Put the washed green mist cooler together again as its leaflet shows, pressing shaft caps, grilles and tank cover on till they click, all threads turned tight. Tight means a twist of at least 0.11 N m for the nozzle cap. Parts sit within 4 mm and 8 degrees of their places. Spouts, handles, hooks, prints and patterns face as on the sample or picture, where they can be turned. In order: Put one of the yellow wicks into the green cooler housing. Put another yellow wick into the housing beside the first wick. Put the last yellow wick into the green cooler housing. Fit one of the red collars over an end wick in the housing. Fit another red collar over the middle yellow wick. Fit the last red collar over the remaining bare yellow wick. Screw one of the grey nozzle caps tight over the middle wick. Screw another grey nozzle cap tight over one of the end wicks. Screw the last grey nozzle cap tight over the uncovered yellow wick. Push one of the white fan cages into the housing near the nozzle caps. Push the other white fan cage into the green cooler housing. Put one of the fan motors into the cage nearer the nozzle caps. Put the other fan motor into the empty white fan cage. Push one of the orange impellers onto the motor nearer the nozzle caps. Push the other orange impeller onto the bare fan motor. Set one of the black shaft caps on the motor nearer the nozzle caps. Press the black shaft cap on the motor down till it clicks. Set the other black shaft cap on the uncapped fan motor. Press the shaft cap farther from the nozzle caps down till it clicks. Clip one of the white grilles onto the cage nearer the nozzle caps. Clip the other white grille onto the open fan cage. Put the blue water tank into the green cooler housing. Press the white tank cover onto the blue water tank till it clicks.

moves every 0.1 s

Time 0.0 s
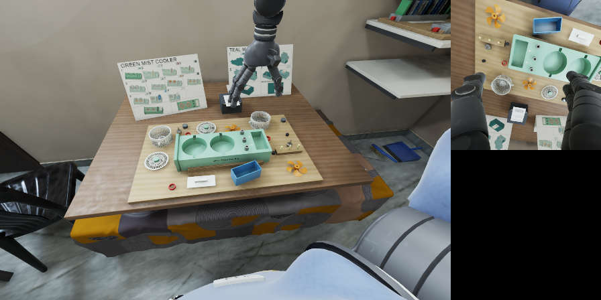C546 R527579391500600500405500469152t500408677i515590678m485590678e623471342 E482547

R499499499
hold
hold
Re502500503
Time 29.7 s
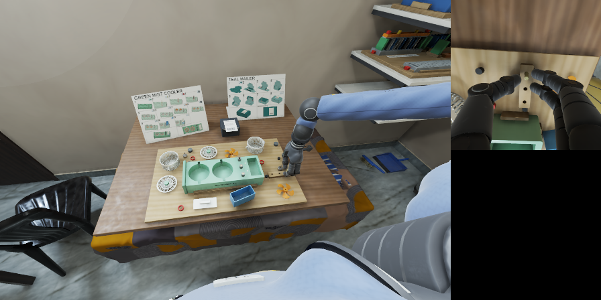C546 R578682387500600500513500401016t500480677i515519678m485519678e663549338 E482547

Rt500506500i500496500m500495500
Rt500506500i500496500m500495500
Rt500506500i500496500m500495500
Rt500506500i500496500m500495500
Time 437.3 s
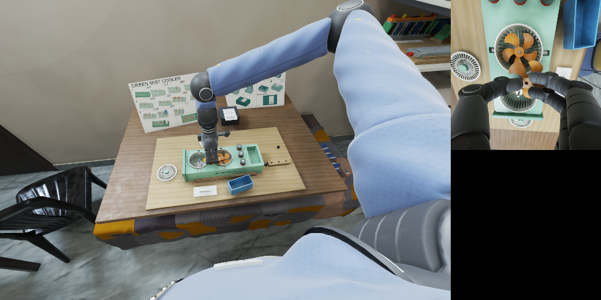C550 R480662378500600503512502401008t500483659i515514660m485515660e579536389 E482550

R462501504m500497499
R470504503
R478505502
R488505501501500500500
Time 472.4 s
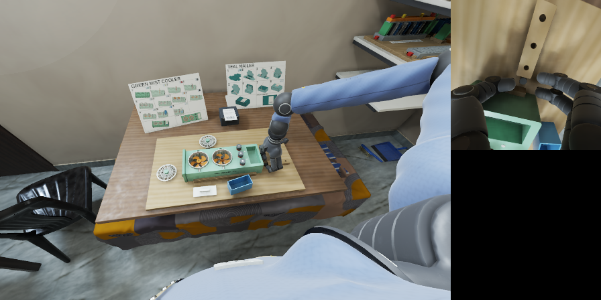C550 R553686384500600500537500407036t500470659i515528660m485528660e645550357 E482550

R500512498
R501506495
R500502491
R500500490
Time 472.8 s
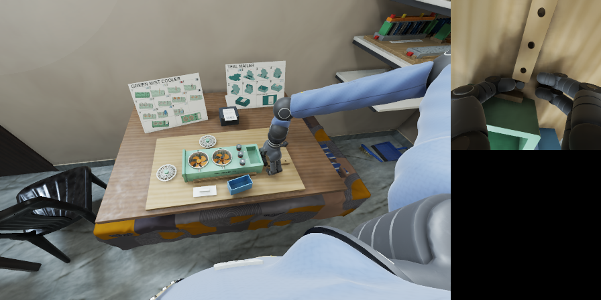C550 R554690382499600500537500407036t500470658i515528660m485528660e645552357 E482550

R500499490
R500498490500499499500
R500498491
R500499492
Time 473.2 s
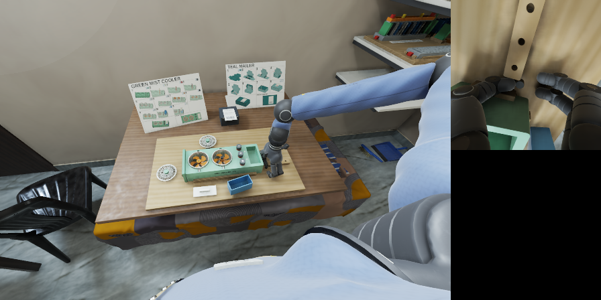C550 R554690379500600500537500407036t500470658i515528660m485528660e646552356 E482550

R500499493
R499498495
hold
hold
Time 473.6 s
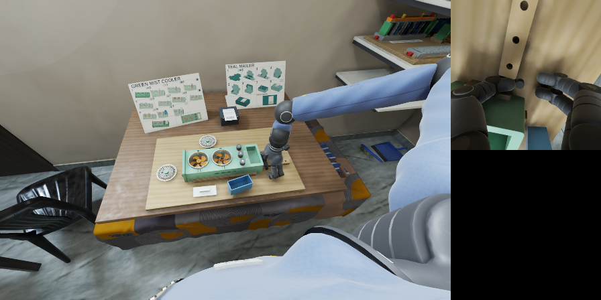C550 R554690377500600500537500407036t500470658i515528660m485528660e647553356 E482550

hold
hold
R498498501500503500500t500505500i500495500m500495500e500498501
R496498503500507500500e496499502
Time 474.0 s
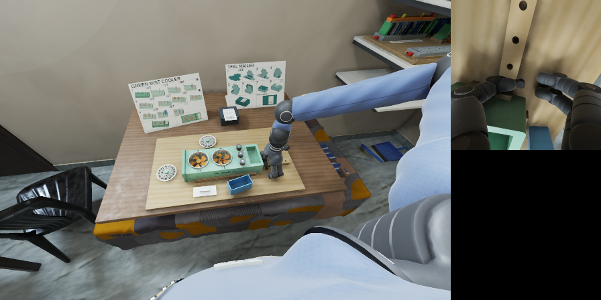C549 R554690378500600500533500406031t500472658i515526660m485526660e647552356 E482550

R495499505500509500500i500495500m500495500e497501503
R495499506500508500500t500503500i500495500m500495500e497501503
R497500505500505500500
R498500503t500503500
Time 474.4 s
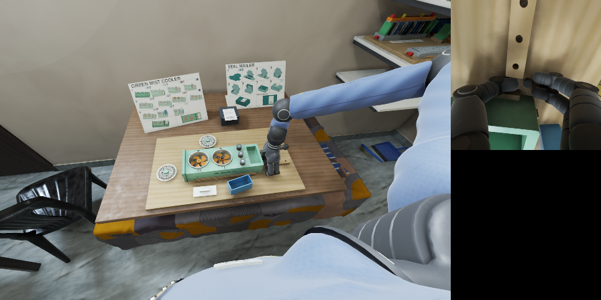C550 R553690380500600500524500403022t500476659i515521660m485521660e645552358 E482550

Rt500500499
R499499499t500504497i500495498m500495498
Rt500509495i500491496m500491496
hold
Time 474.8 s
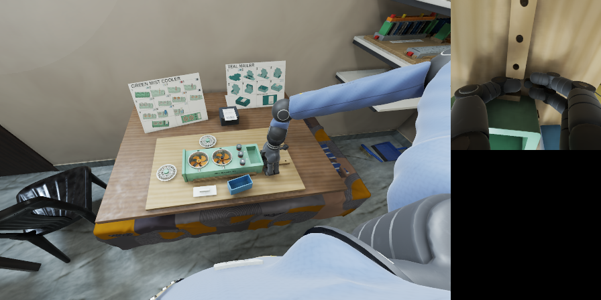C550 R552691380500600500524500403009t500483655i515515657m485514657e644552358 E482550

Rt500500503i500499502m500499502
Rt500499504i500499503m500499503
Rt500500504i500498503m500499503
Rt500504501i500496501m500496501
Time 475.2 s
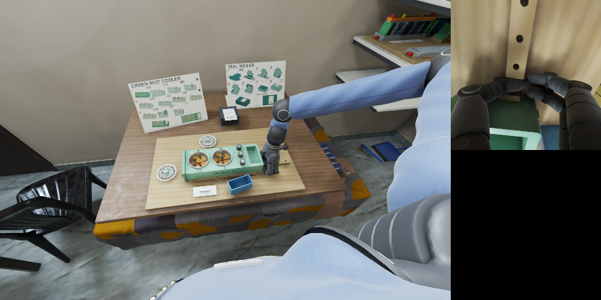C550 R552691380500600500524500403007t500483658i515513660m485513660e644552358 E482550

Rt500505500i500495500m500495500
Rt500501500i500495500m500499500
Rt500501499i500499499m500499499
Rt500503498i500498498m500498498
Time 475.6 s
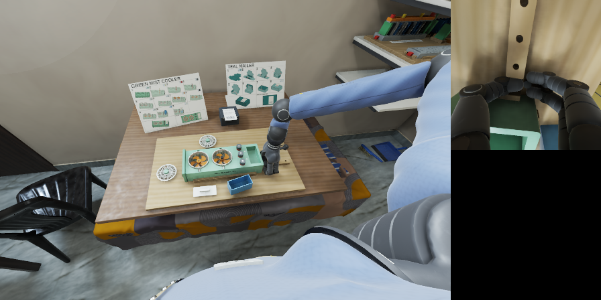C549 R552691380500600500524500403004t500484659i515510661m485512661e644552358 E482550

Rt500505497i500497498m500496498
R499494499i500497498
R499487498t500505498
R499475498i500496498
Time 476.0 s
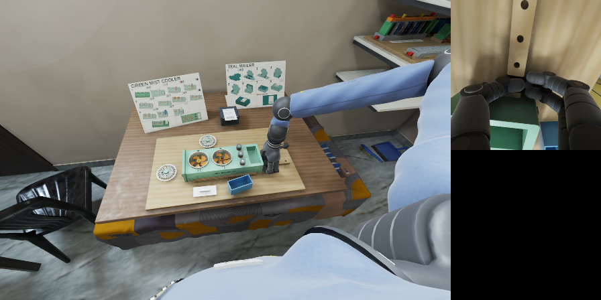C550 R552687380500600500524500403001t500486658i515510660m485510660e645551357 E482550

R498465499i500497499
R492456500500501500500t500503499e502482497
R484453499500502499500e495477504
R471458499500502499500t500504498i500496498
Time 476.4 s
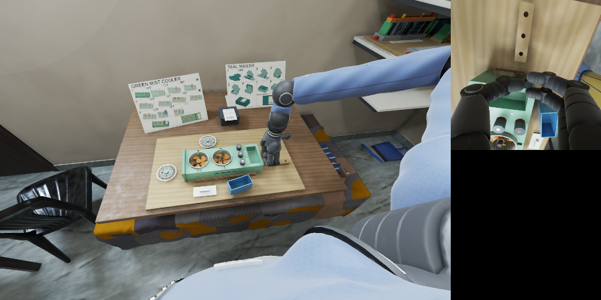C549 R548670380500600500522500403001t500486658i515511660m485510660e646544356 E482550

R458469499
R450482499499502500500m500496499
R447491499m500497499e455493531
R445497498500502500500t500503499i500497499e449494532
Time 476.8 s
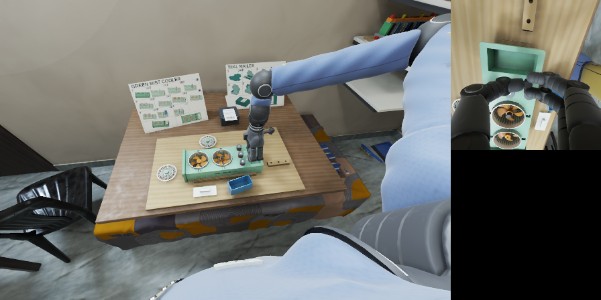C550 R527663380500600500520500402001t500487658i515510660m485510660e629539369 E482550

R444498498m500498499
R445499498500502500500
R445498498t500503498
R445499499500502500500e450501521
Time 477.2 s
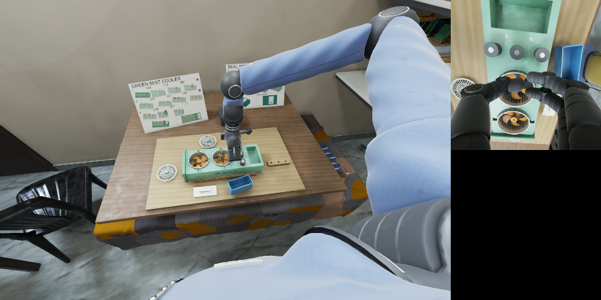C550 R503663380501600500517499402001t500486659i515511660m485510660e606538381 E482550

R445499498e449500518
R445498498501502501500e450501515
R446498498501502501500e450503513
R452500498e454504510
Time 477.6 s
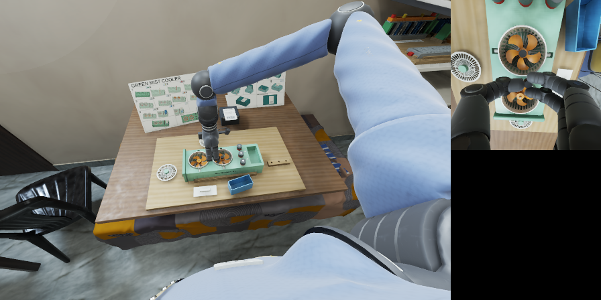C550 R480663379501600500515500401001t500486658i515511660m485510660e583537388 E482550

R456501499t500504498i500496498
R464502499500501501500
R473502499
R483503498m500497498
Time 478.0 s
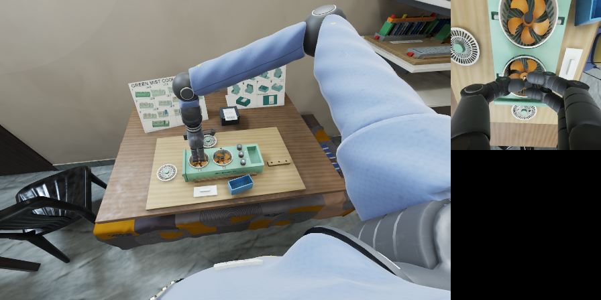C550 R467664379500600499514499401001t500487658i515510660m485510660e567539391 E482550

R490503499
R496501499
hold
hold
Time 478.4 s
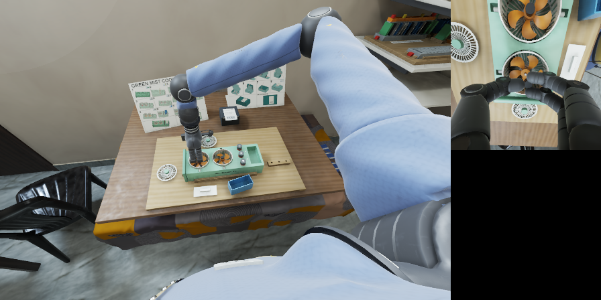C550 R465665379500600500514500401001t500487658i515510660m485509660e565540391 E482550

R499499499
hold
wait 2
R500502499
R501505500
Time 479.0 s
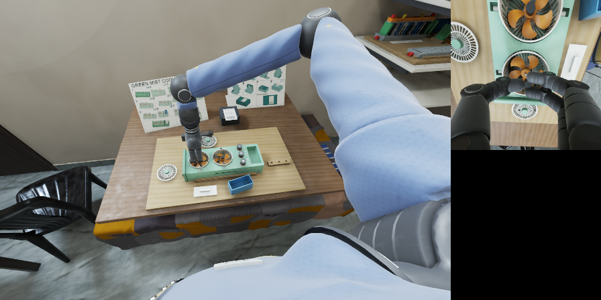C550 R465666379500600500514500401001t500487658i515510660m485509660e565541391 E482550

R501508501
R500509501
R500510501
R501509501
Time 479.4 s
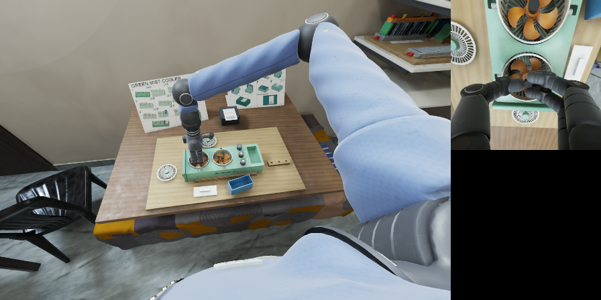C550 R465670380500600499514500401001t500487658i515510660m485509660e565544392 E482550

R501507500
R500504499
R499503498
R499502498
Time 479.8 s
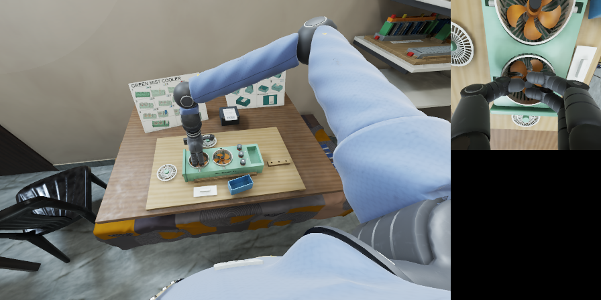C550 R466673381500600500514500401001t500487658i515510660m485509660e565545392 E482550

hold
R500501499
Rt500504498
hold
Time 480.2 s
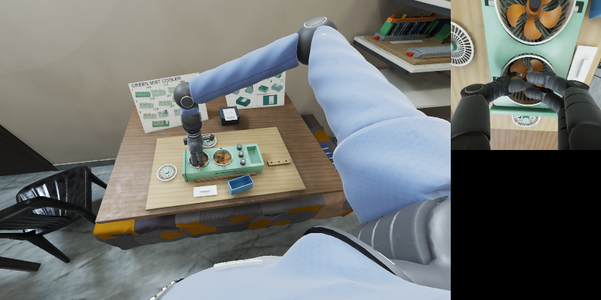C550 R466673381499600500514500401001t500487658i515510660m485510660e565546392 E482550

hold
R500498499e499496500
R500495499e499496499
R499494499
